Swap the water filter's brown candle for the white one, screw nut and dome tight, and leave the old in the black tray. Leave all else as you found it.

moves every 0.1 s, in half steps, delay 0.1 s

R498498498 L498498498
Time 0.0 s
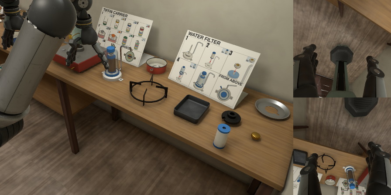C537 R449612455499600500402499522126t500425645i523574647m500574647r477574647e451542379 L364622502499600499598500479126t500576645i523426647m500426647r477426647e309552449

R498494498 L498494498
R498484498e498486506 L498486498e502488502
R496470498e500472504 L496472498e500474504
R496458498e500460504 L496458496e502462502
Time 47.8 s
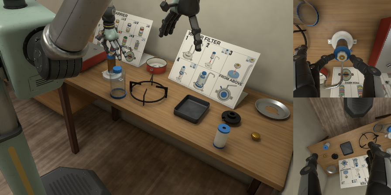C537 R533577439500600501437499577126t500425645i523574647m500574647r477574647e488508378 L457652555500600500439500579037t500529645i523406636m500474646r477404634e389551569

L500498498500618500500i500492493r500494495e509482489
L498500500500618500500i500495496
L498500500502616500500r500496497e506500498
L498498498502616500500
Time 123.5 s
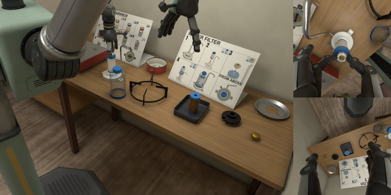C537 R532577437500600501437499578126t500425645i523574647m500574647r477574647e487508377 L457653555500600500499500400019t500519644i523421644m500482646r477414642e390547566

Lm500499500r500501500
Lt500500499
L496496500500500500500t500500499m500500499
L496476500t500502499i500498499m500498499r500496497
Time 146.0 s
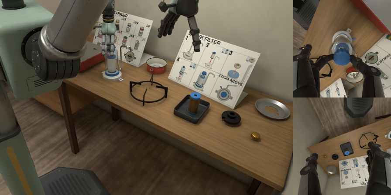C537 R532577438500600501437499578126t500425645i523574647m500574647r477574647e487508377 L457644555500600500517500599035t500527644i523419644m500474646r477415642e387542564

L496496496502614502500
L496498496502614500500i500502501r500503501e504502500
L496496496500614500500m500550471r500504502
L496496496500614500500r500505502e502504502
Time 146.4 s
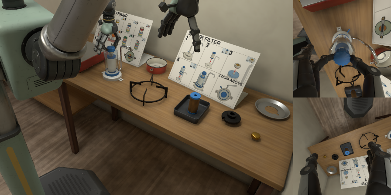C537 R532577438500600501437499578126t500425645i523574647m500574647r477574647e487508377 L457644555500600499590501543035t500527644i523422645m500474646r477418643e388542565

L496498496502614500500
L496498496502616500500r500503501
L496496496500616500500e500506502
L496496496500614500500
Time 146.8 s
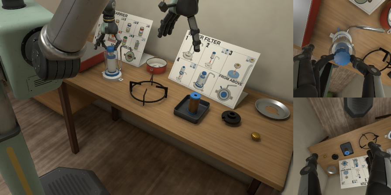C537 R532577438500600501437499578126t500425645i523574647m500574647r477574647e487508377 L457644555499600500595501470035t500527644i523423645m500474646r477422645e388541564

L496498496500614498500
L496498496500614498500e500506504
L494496496500616500500
L494498498500608500500
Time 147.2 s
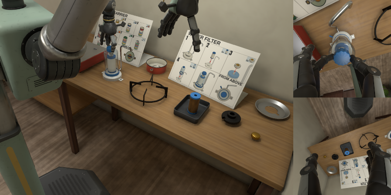C537 R532577438500600501437499578126t500425645i523574647m500574647r477574647e487508377 L457644555500600500540500408035t500527644i523423645m500474646r477422645e388542564

L496498498500568500500
hold
hold
hold
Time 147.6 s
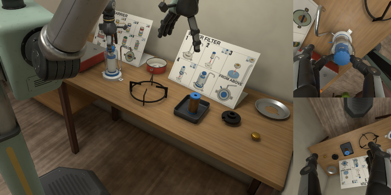C537 R532577437500600501437499578126t500425645i523574647m500574647r477574647e487508377 L457644555500600500500500400035t500527644i523423645m500474646r477422645e388541564

Lt500482494m500528489
Lt500499500m500501500
Lt500501500m500500501
Lm500501500
L496498498t500501500m500501500
L496498498500490500500m500500499
L496498498500452500500t500505500i500498499m500496499r500498499
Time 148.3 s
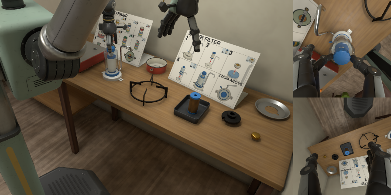C537 R532577438500600501437499578126t500425645i523574647m500574647r477574647e487508377 L456644555500600500501500400041t500529644i523423645m500471647r477422645e388541564

L498498500500410500500t500507500i500487493m500495499r500488494
L498500500500388500500t500506500i500481489m500495500r500483491
L498500498500384498500i500482488m500497500r500484490
L498498500500386498500i500488491m500499501r500489492
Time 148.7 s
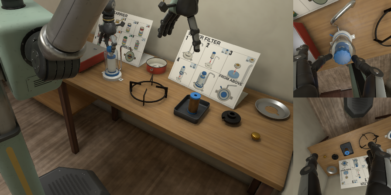C537 R532577438500600501437499578126t500425645i523574647m500574647r477574647e487508377 L456644555500600500562500422051t500535644i523408638m500466646r477408638e387544566

L498498500498386500500i500492494r500493494e502512504
L498498498498386500500i500495496r500492493
L498498498500386500500
L498500498500384500500r500496496e508500498
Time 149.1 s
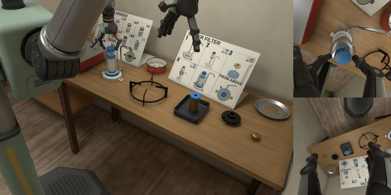C537 R532577438500600501437499578126t500425645i523574647m500574647r477574647e487508377 L456644555500600499600500496052t500536644i523398630m500465647r477401632e387548567

L498500500500386500500r500496497
L498498500500386500500e504506502
L500498498500386500500e504496498
L498498498500386500500r500499499e506494496
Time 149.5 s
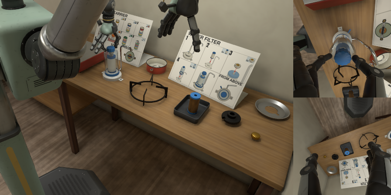C537 R532577437500600501437499578126t500425645i523574647m500574647r477574647e487508377 L456644555500600500569500573052t500536644i523398630m500466647r477398629e387549568

L498498498498386500500
L498498500498386498500e502500500
L498500500500386500500e506492496
L498498498500386500500
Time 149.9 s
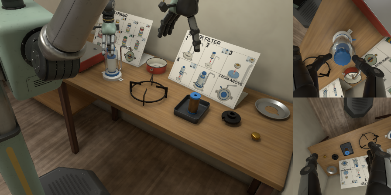C537 R532577438500600501437499578126t500425645i523574647m500574647r477574647e487508377 L456644555500600500479500598052t500536644i523398630m500466647r477397629e387548567

L498498498500386500500e502512504
L498498500500386500500e504496498
L498498500498386500500
L498498498498386500500e502506502
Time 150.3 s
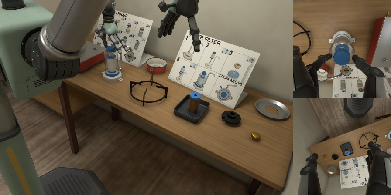C537 R532577438500600501437499578126t500425645i523574647m500574647r477574647e487508377 L456644555500600500413500549052t500536644i523398630m500466647r477397629e387549568

L498500498500392500500e504492496
L498498498500434498500
L496498498500476500500
hold
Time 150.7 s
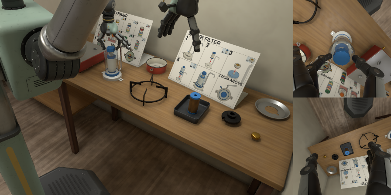C537 R532577437500600501437499578126t500425645i523574647m500574647r477574647e487508377 L456644555500600500400500499052t500536644i523398630m500466647r477397629e387548567

hold
L500498500t500499501m500502500
L500498500502502498500t500495501m500505500
Lt500492501m500509500
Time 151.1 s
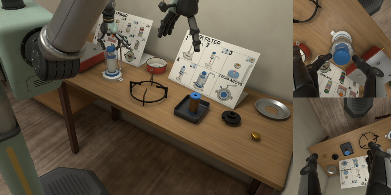C537 R532577438500600501437499578126t500425645i523574647m500574647r477574647e487508377 L456644555500600500400500499051t500535645i523398630m500466647r477397629e387548567

Lt500489500m500511500
L500500500t500495499m500507499r500501501
L498500500500508500500t500487495i500504503m500523492r500505504
L498500500500548500500t500474489i500506505m500540480r500506505e506488494
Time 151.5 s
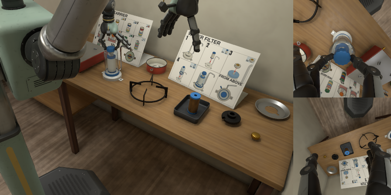C537 R532577437500600501437499578126t500425645i523574647m500574647r477574647e487508377 L457644555500600500400500500039t500529645i523398630m500473647r477398629e387548567

L498500500500590500500t500466484i500506505m500549470r500506505
L498498500502610500500i500506505m500548471r500506505
L498498500502614500500t500465483i500506505m500550470r500506505e506484492
L498498500502614500500t500465484i500507505r500507505
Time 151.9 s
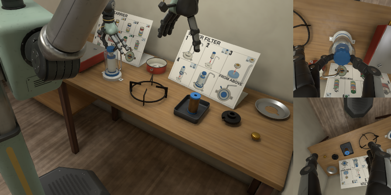C537 R532577437500600501437499578126t500425645i523574647m500574647r477574647e487508377 L457644555501600500421500561035t500527644i523405636m500474646r477405635e387546566

L498498498502614502500i500507504r500507504
L498498498502612502500e506498498
L498498498502616500500i500505503r500505503
L498498498502614500500i500507504r500507504
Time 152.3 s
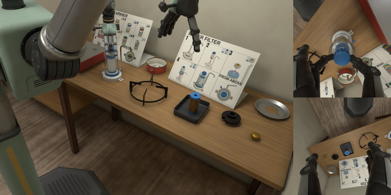C537 R532577438499600501437499578126t500425645i523574647m500574647r477574647e487508377 L457644555501600500505500600035t500527644i523413641m500474646r477413641e387543565

L498498498502614502500e506502500
L498498498502614502500
L498498498502612500500e502502500
L498498498502612500500
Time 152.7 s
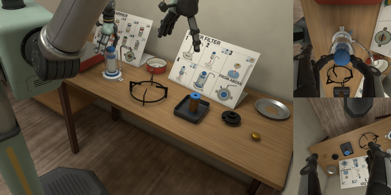C537 R532577438500600501437499578126t500425645i523574647m500574647r477574647e487508377 L457644555500600500571500570035t500527644i523419644m500474646r477419644e388543565

L498498498502614500500i500502500r500502501
L498498498502614498500e500506504
L498498498502616498500i500502501
L496498498502614500500e500500500
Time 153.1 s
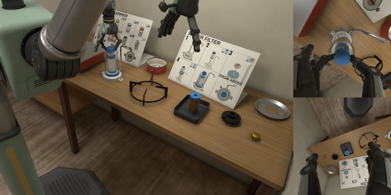C537 R532577437500600501437499578126t500425645i523574647m500574647r477574647e487508377 L457644555500600500600500492035t500527644i523421644m500474646r477420645e388543565

L496498498502612500500e500508502
L496498498500612500500
L496498498500614498500
L496498498500614498500e502504502
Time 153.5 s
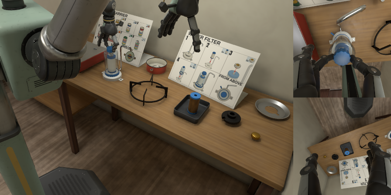C537 R532577438499600501437499578126t500425645i523574647m500574647r477574647e486508377 L457645555500600500552500414035t500527644i523422645m500474646r477421645e388542564

L496498498502606500500
L496498500500568500500
L496496500500526500500
hold
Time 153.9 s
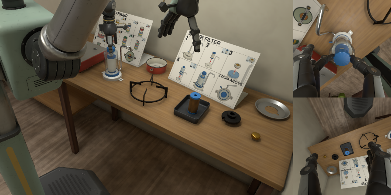C537 R532577437499600501437499578126t500425645i523574647m500574647r477574647e487508377 L457645555500600500505500400035t500527644i523422645m500474646r477421645e388542564

hold
Lt500473489m500540480
L494498498t500490498m500515496
Lt500501500m500500501
hold
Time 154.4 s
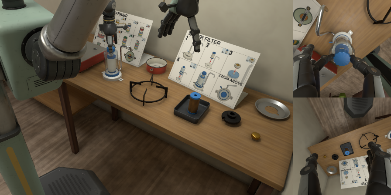C537 R532577437499600501437499578126t500425645i523574647m500574647r477574647e487508377 L457644555500600501505501400037t500528644i523422645m500473646r477421645e388542564

Lt500501500m500500499
L496496500m500500499
L496480500t500502500m500499499
L496456498t500507500i500492496m500494500r500492496
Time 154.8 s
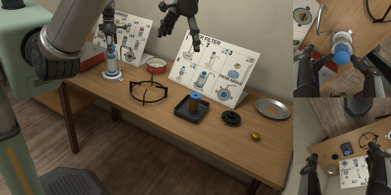C537 R532577438500600501437499578126t500425645i523574647m500574647r477574647e487508377 L456643555500600500503500400041t500530645i523422645m500471646r477421645e388541564

L494432494t500512500i500486492m500490500r500486492
L489420485t500513500i500486492m500488500r500487492
L474420463t500513500i500487491m500488500r500490493
L459426444t500512500i500488491m500489500r500491493
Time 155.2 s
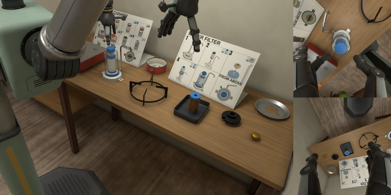C537 R532577438500600501437499578126t500425645i523574647m500574647r477574647e487508377 L455629553500600500503500400062t500541645i523409638m500461646r477408638e384536562

L450440433t500510500i500491493m500490500r500491493
L450452429i500494495m500494500e463466482
L452464432r500496497e467462478
L457472440e471472484
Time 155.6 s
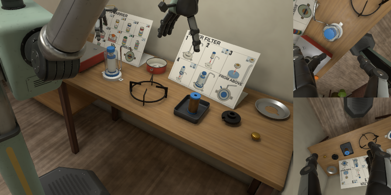C537 R532577438500600501437499578126t500425645i523574647m500574647r477574647e487508377 L445617539501600501503501400083t500551645i523398630m500450646r477398630e375529559

L463478448i500498498e478484491
L470484460e484490493
L483490477498500500500r500498498
hold
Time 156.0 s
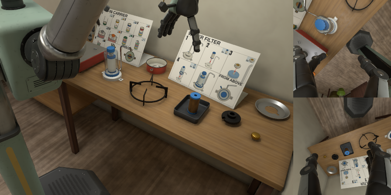C537 R532577437499600501437499578126t500425645i523574647m500574647r477574647e487508377 L438613529500600501503501400084t500552645i523399631m500450646r477399631e369524556

L498498498
hold
hold
hold
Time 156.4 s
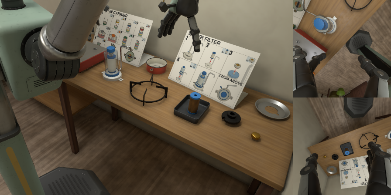C537 R532577438500600501437499578126t500425645i523574647m500574647r477574647e487508377 L438613528500600500503500400084t500552645i523399631m500450646r477399631e369524556

hold
hold
hold
hold
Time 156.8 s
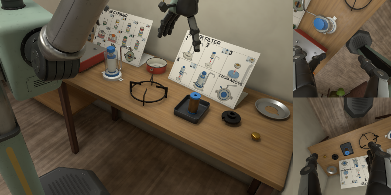C537 R532577438500600501437499578126t500425645i523574647m500574647r477574647e487508377 L438613528500600500503500400084t500552645i523399631m500450646r477399631e369524556

hold
hold
hold
hold
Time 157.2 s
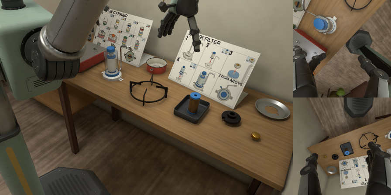C537 R532577438500600501437499578126t500425645i523574647m500574647r477574647e487508377 L438613528500600500503500400084t500552645i523399631m500450646r477399631e369524556

done
